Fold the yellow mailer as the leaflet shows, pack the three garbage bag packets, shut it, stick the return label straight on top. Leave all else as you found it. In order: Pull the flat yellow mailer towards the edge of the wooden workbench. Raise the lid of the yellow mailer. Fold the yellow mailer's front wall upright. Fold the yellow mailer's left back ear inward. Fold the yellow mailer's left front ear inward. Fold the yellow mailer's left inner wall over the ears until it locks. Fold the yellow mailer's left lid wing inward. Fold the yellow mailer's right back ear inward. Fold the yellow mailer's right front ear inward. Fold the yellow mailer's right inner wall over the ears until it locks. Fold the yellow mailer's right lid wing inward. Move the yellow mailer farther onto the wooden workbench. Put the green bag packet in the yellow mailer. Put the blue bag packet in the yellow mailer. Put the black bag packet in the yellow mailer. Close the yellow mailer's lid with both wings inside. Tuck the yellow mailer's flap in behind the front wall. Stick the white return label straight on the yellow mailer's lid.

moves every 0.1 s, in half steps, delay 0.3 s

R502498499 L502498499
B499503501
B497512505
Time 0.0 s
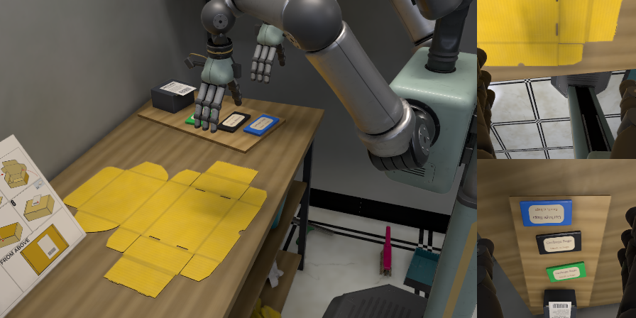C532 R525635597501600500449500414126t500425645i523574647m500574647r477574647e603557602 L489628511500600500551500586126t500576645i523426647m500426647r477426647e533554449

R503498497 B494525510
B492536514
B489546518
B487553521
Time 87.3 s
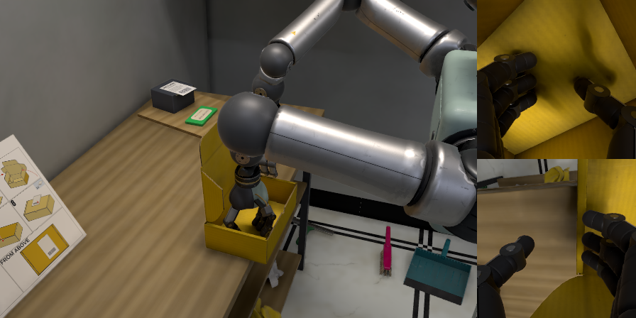C532 R521668516505599512463513408048t500468645i523533647m500533647r477533647e569565549 L504690473501600501410501457037t500527644i523472646m500472646r477472646e505581409

R503518503
R502524506
R501524502
R501524502m500501500r500501500
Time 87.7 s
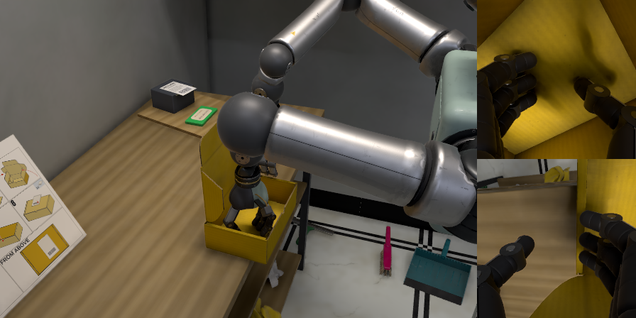C532 R521669515505599513463514408045t500468645i523531647m500531647r477531647e568565549 L504690473501600501410501457037t500527644i523472646m500472646r477472646e505581409

R503532503
R504538505504502498500i500503501
R503544507i500504502m500505502r500505502
R504546509i500506503m500507503r500507503
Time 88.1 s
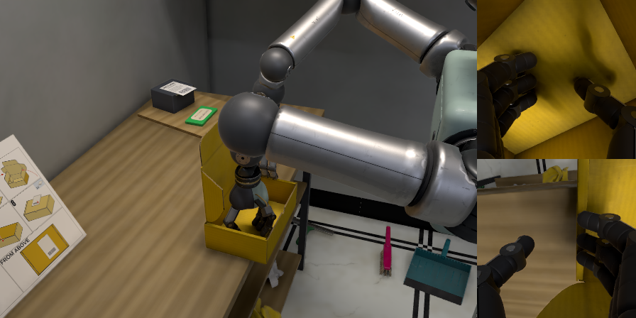C532 R521671515504599511463512408042t500468645i523528645m500528646r477528646e568567550 L504690473500600501410501457037t500527644i523472646m500472646r477472646e505581409

Ri500508505m500509504r500509504
Ri500509505m500510505r500510504
Ri500511506m500511505r500511505
Ri500512506m500513505r500513505
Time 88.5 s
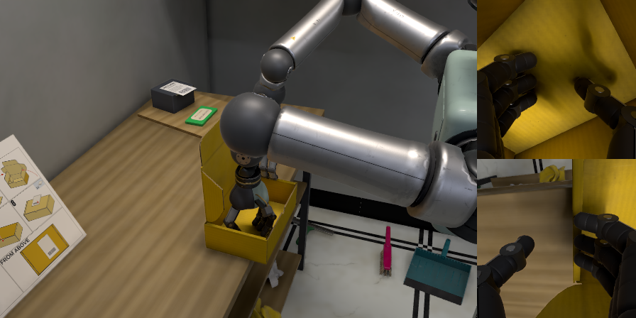C532 R521672515503599510463510408039t500468645i523525643m500525644r477525644e568568550 L504690473500600501410501457038t500528644i523472646m500472646r477472646e505582409

R506524510i500513506m500514505r500514505
R506488508i500514505m500515505r500515504e495482483
R503474503m500513503
R501478497i500504500m500503500r500503500
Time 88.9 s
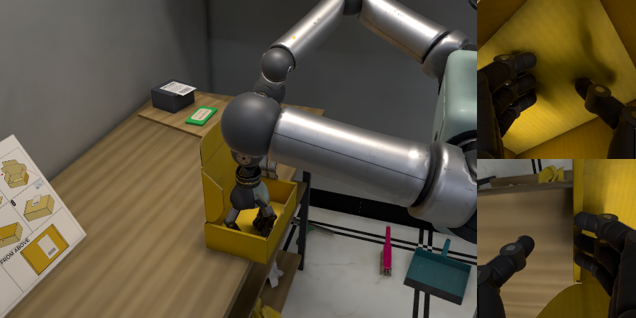C532 R521672515503600509463510408040t500468645i523526645m500525645r477525645e569568551 L505690473500600501410501457039t500528644i523472646m500472646r477472646e505582409

R501488497i500495498m500494498r500494498
Ri500493498m500492498r500492498
Ri500494498m500493498
hold
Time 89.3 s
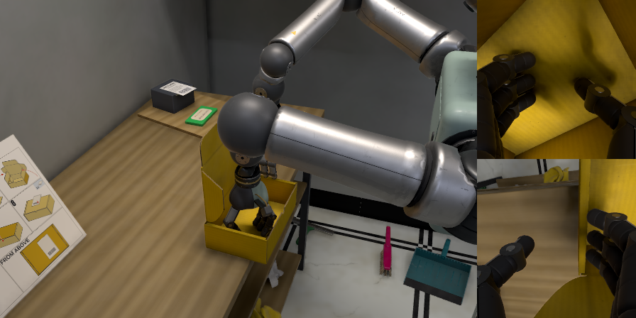C532 R521668516505599512463513408054t500468645i523538650m500539649r477539649e569565549 L504690473501600501410501457039t500527644i523471646m500471646r477471646e505581408

hold
R500500500
hold
hold
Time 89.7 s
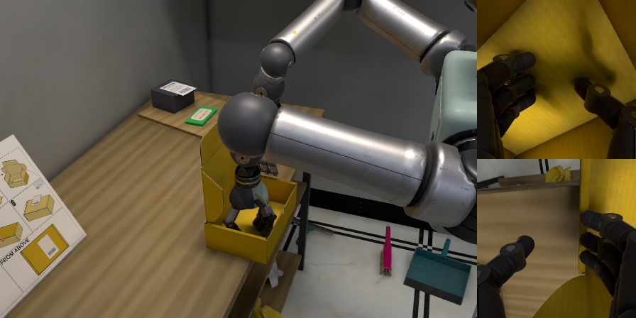C532 R521668516505599513462514408045t500468645i523531647m500531647r477531647e569565549 L504690473501600501410501457039t500527644i523471646m500471646r477471646e505581408

R505496511491476515500
R511494521484452528500
R516494528480444534500
R513496527480444534500
R511494526480446534500e621540578
R510496524479444534500e622552567
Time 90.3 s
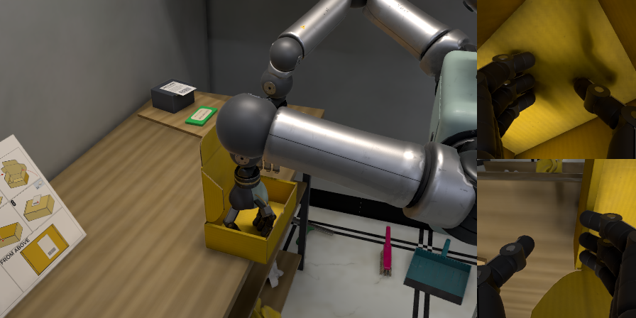C532 R522667518493600507478505403045t500468645i523531647m500531647r477531647e578565558 L504690473501600501410501457039t500527644i523471646m500471646r477471646e505581409

R509496522479444534500e621576558
R511496526479444534500e613578543
R510496529481444534500e592564525
R508496525481444534500
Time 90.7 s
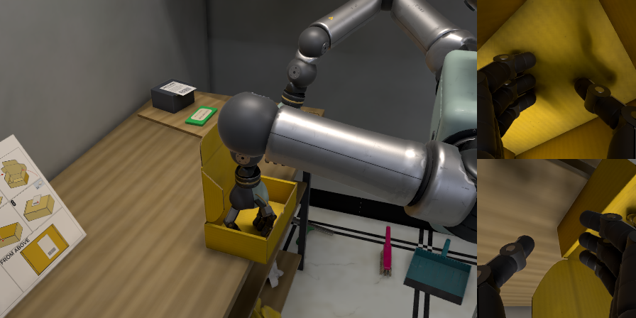C532 R524666524470594483521489403045t500468645i523531647m500531647r477531647e604573575 L504690473501600501410501457039t500528644i523472646m500471646r477471646e505581408

R507496523479444534500
R504496524479444534500
R494498528480444536500
R481498532481448534500
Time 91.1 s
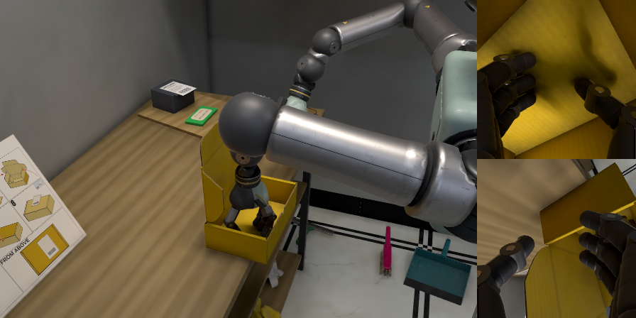C532 R526665529460580455562486422045t500468645i523531647m500531647r477531647e625588582 L504690473501600501410501457039t500528644i523472646m500471646r477471646e505582408

R441498535488466522500
R408496529494484511500
R422496489499494503500
R455494449
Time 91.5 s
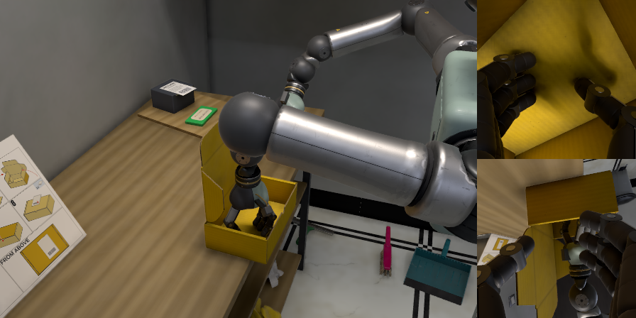C532 R525664535466561428589497455045t500468645i523531647m500531647r477531647e624592582 L504690473501600501410501457039t500528644i523472646m500471646r477471646e505582408

R488492434
R508494436500504500500
R527498444500518500500
R541500447500534500500
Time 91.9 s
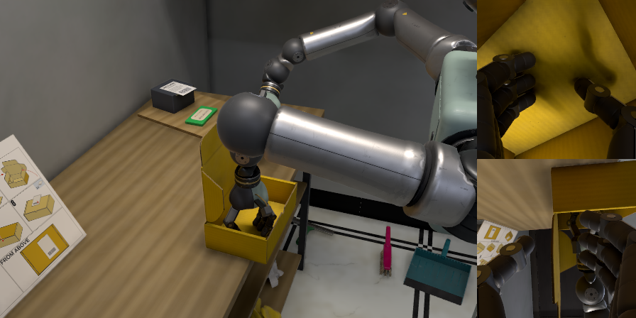C532 R510663534470557424593500463045t500468645i523531647m500530647r477531647e608591580 L504690473501600501410501457039t500527644i523471646m500471646r477471646e505581408

R540500445500546500500
R526498437500550500500
R508498430500548500500t500502499
R493498425500548500500t500503499
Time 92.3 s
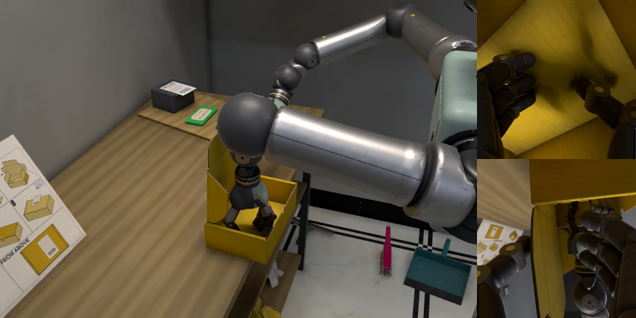C532 R514662521460558429587500451046t500467645i523531647m500530647r477531647e618594582 L504690473501600501410501457039t500527644i523471646m500471646r477471646e505581408

R478500431500548500500t500504499
R470500439501546502500e425498492
R478500462501528502500e439492493
R491500482500508500500t500505500e472494496
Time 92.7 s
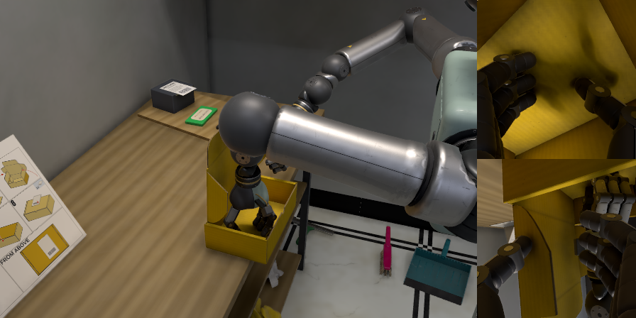C532 R517662509436558449562500422047t500466645i523531647m500530647r477531647e625598582 L504690473501600501410501457039t500528644i523472646m500471646r477472646e505582408

Rt500504500
R503500503500496500500
R530500531500478496500
R557498554501460491500
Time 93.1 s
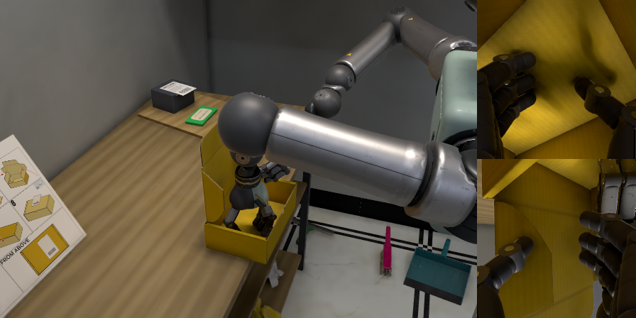C532 R513662501426558465543500410046t500467645i523531647m500530647r477531647e614597581 L504690473501600501410501457039t500528644i523471646m500471646r477471646e505581409

R566492544500454478500
R561486516503456464500t500499500
R554484500505458455500t500498500
R550484495505462455500
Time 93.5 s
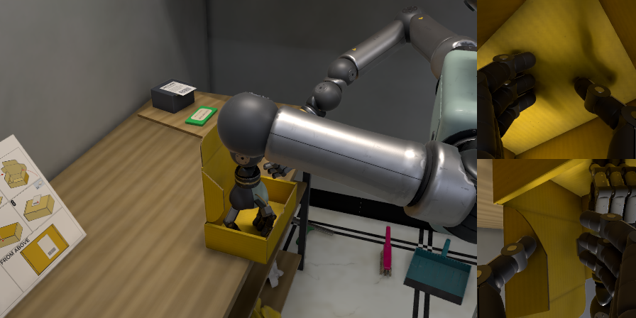C532 R519662507434560454556499417043t500470645i523531647m500530647r477531647e626597582 L504690473501600501410501457039t500528644i523471646m500471646r477471646e505581409

R531490496503476471500
hold
hold
R499498498502500499500
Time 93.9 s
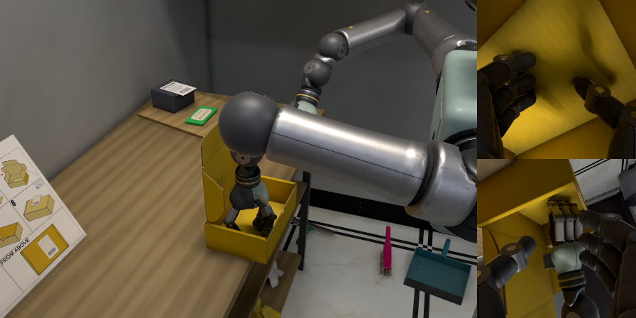C532 R531659509465573441575484435044t500469645i523531647m500530647r477531647e623591582 L504690473501600501410501457039t500528644i523472646m500471646r477472646e505581408

R499498498
R498500496501504497500
R496504495508522488500
R491510493515540479500e467474492
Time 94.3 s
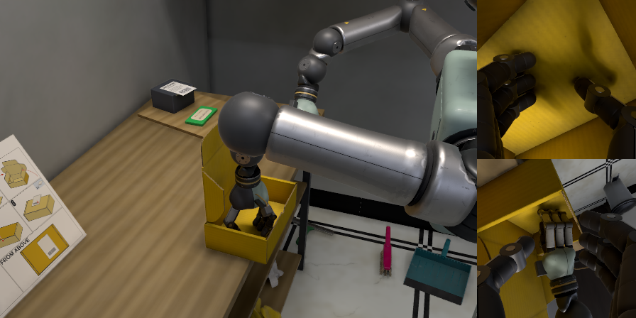C532 R534659509476576440577478440045t500468645i523531647m500530647r477531647e621589582 L504690473501600501410501457039t500528644i523472646m500471646r477471646e505581408

R488512492517550473500
R488512492516552472500
R488512492519552473500
R488512492519552473500
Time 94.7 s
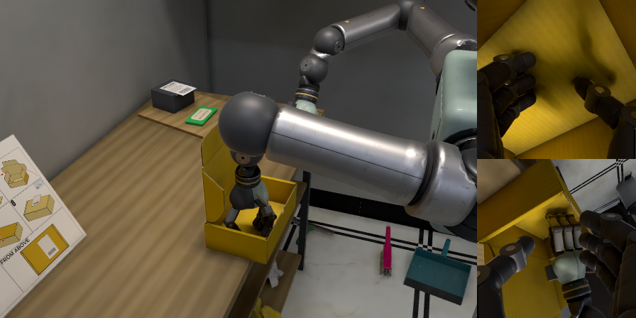C532 R533660508474582449565476428045t500468645i523531647m500530647r477531647e617587581 L504690473501600501410501457039t500528644i523472646m500471646r477471646e505581408

R488512492517552473500
R488512492516552472500e412464454
R488512492518552471500e408464445
R486514493519552473500e411472441
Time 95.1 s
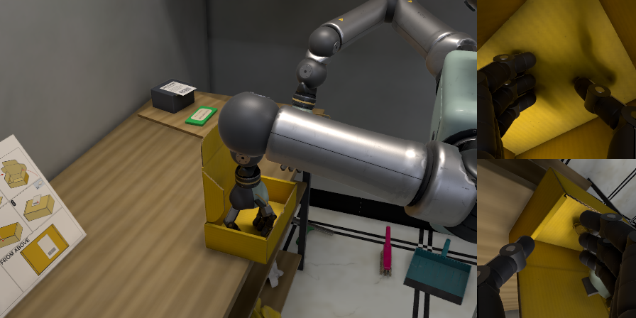C532 R531663507476593471527477406045t500468645i523531647m500530647r477531647e602580576 L504690473501600501410501457039t500528644i523472646m500471646r477471646e505581408

R485514491517552473500
R488514492515548474500e426480435
R493518494510530483500e452484453
R497522499e478496477
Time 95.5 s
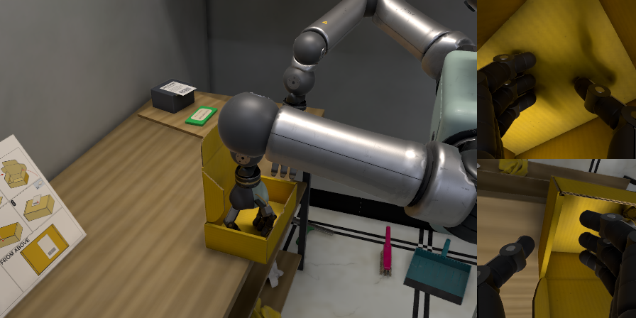C532 R528666507489599491485489402045t500468645i523531647m500530647r477531647e584573565 L504690473501600501410501457039t500528644i523472646m500471646r477471646e505581409

R501534502e490510496
R501544502
R499550498
R499546498
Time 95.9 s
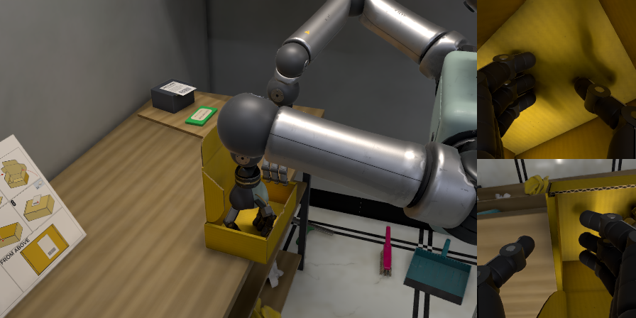C532 R527670506501600500462500408045t500468645i523531647m500530647r477531647e573570556 L504690473501600501410501457039t500527644i523471646m500471646r477471646e505581409

R500528500
hold
hold
hold
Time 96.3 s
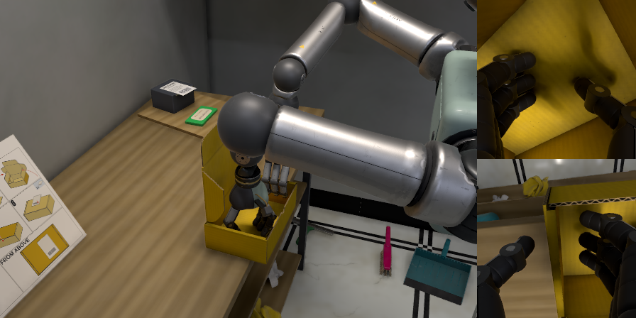C532 R527680506500600500462500407045t500468645i523531647m500530647r477531647e570576556 L504690473501600501410501457039t500528644i523471646m500471646r477471646e505581408

R499500498
Rt500502500i500498500m500498500r500497500 L502514495
Rt500505500i500494500m500495500r500494500 L502488495
Rm500495500 L502456495
Rt500505500i500494500m500495500r500494500 L503428497i500499500r500499500
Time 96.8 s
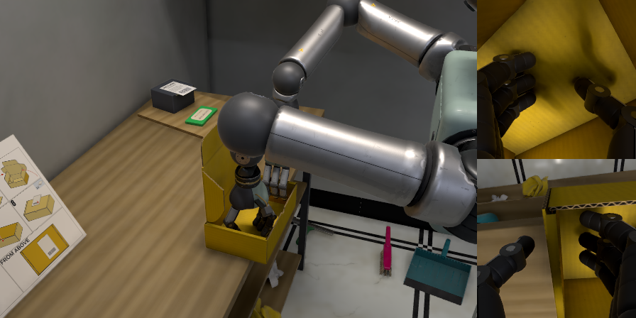C532 R527682506500600500462500407045t500468645i523531647m500530647r477531647e570576556 L504690473501600501410501457039t500528644i523471646m500471646r477471646e505581409

Rt500505500i500494500m500495500r500494500 L505418496t500502500
Rt500505500i500494500m500495500r500494500 L505420496e513450490
Rt500505500i500494500m500495500r500494500 L508426493
Rt500505500i500494500m500495500r500494500 L529444460499496498500
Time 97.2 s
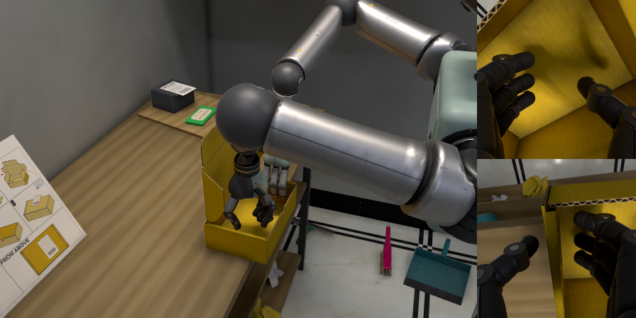C532 R527682506500600500462500407034t500473645i523525647m500525647r477525647e570576556 L504680473501600501410501457043t500531645i523470647m500470647r477470647e506576406

Rt500505500i500494500m500495500r500494500 L549462419499494498500
Rt500505500i500494500m500495500r500494500 L530474395500494500500
Rt500505500i500494500m500495500r500494500 L498480384e502486393
Rt500505500i500494500m500495500r500494500 L473486386e507492391
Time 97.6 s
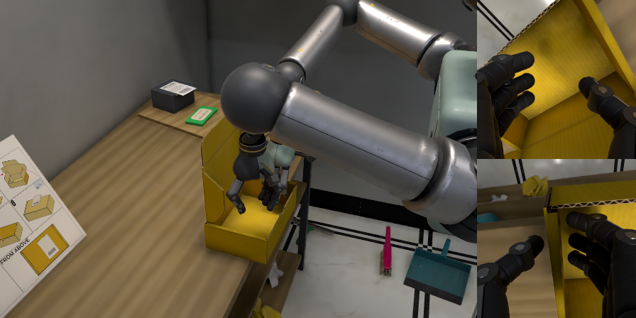C532 R527682506500600500462500407023t500479645i523518647m500519647r477518647e570576556 L509666467502600501410502456045t500532645i523470647m500470647r477470647e508567400

Rt500505500i500494499m500494499r500494499 L460488391500502500500e512502391
Rt500505500i500494499m500494499r500494499 L454488413508518503500e518506397
Rt500499500i500499500m500495500r500499500 L451486438514536507500
Rt500499500m500496501 L453486470519550509500
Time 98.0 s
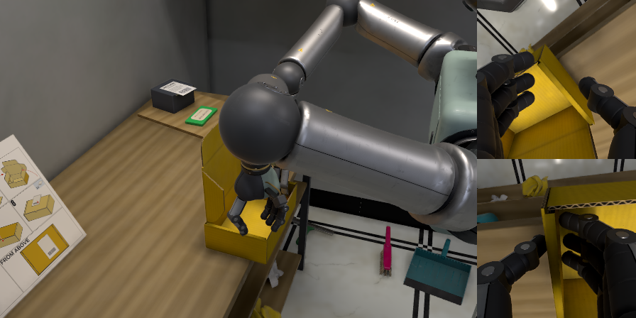C532 R527682506500600500462500407012t500484645i523511647m500513647r477511647e570576556 L507662443501600501411501454045t500532645i523470647m500470647r477470647e508563376

Rt500502499i500498499m500501500r500498499 L457486496523556510500
R503500501t500515494i500492497m500495497r500492497 L461488510523558510500
Rt500527487i500486494m500489494r500486494 L460490512524560512500
Rt500533480i500482491m500484492r500482491 L461490511524560512500e509516468
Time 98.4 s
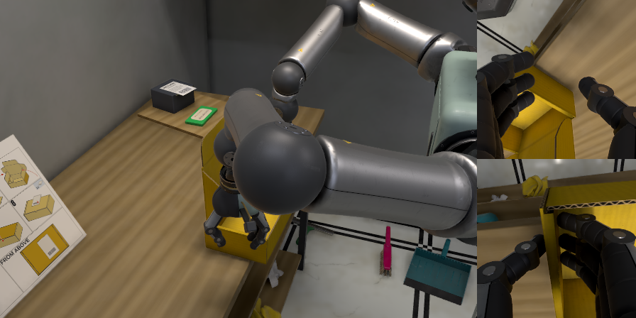C532 R527681506500600500462500407008t500483645i523510647m500509647r477510647e570576556 L497659432498599513402501482045t500532645i523470647m500470647r477470647e513565355

Rt500531481r500482491 L461488511526560511500e507514475
Rt500530482 L460486514527558513500e504514483
L461488511527558513500
L461488511524558512500
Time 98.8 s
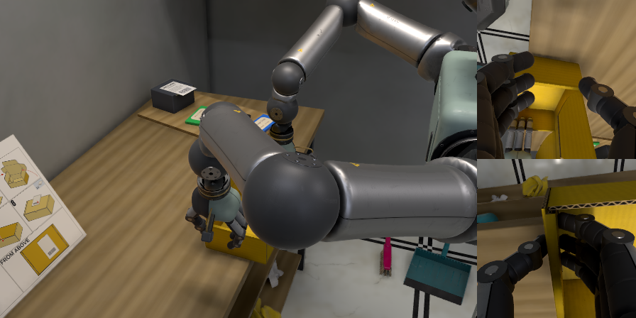C532 R527682506500600500462500407004t500487644i523508646m500508646r477508647e570576556 L488657435501595532404492526045t500532645i523470647m500470647r477470647e515570346

L460488512524560512500
L460488514526560511500
L464490513524556512500
L480494508514534507500
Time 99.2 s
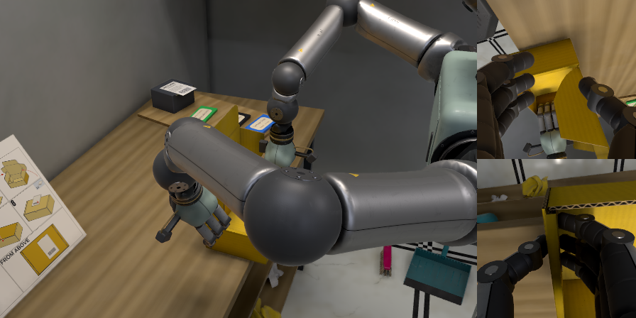C532 R527682506500600500462500407004t500487644i523508646m500508646r477508647e570577556 L479655437511588547424477561045t500532645i523470647m500470647r477470647e516573343

L495496504505512502500
hold
hold
hold
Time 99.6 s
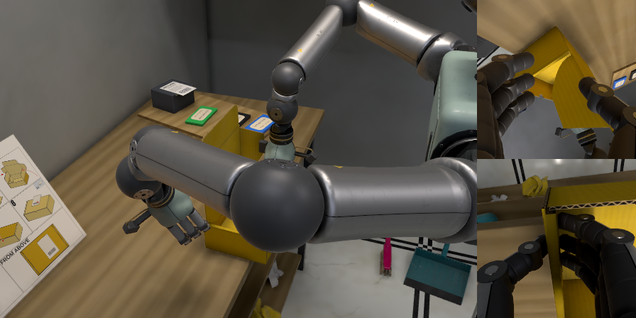C532 R527682506500600500462500407004t500487644i523508646m500508646r477508647e570576556 L472653440522582553449464578045t500532645i523470647m500470647r477470647e512573349

hold
hold
R503498501 L500498500
hold
hold
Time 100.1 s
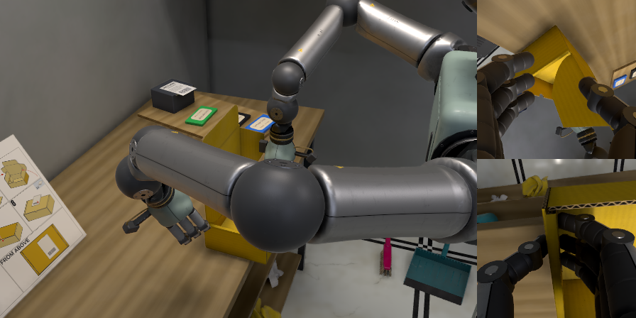C532 R527682506500600500462500407004t500487644i523508646m500508646r477508647e570576556 L472653440522582553449463578045t500532645i523470647m500470647r477470647e512573349

L503500501
hold
R503488501 L503498501
R504470500
R504456498
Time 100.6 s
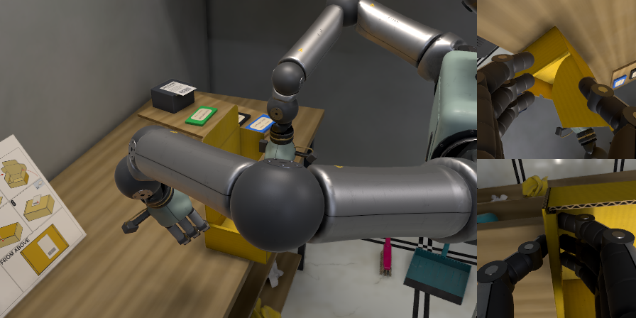C532 R527681506500600500462500407004t500487644i523508646m500508646r477508647e570576556 L472653440522582553449463578045t500532645i523470647m500470647r477470647e512573349

R504454500
R503464501
R502480499
Rt500528484i500481491m500483492r500480490
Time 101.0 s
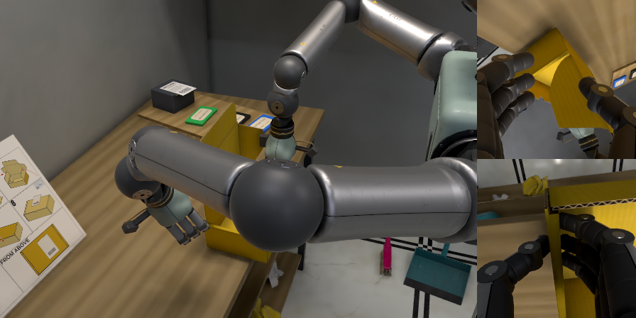C532 R527677506500600500462500407003t500487644i523508646m500508646r477508647e572574557 L472653440522582553449463578045t500532645i523470647m500470647r477470647e512573349

hold
hold
R503500501 B503498502
B511492507
